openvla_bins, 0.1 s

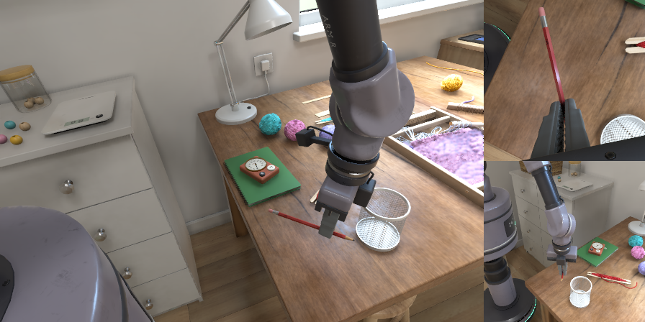R 162 126 504, 1 76 65, 52 -56 65, 5. Camera 1238, -12 -80 -59

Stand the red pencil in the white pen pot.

128 128 128 128 128 128 0
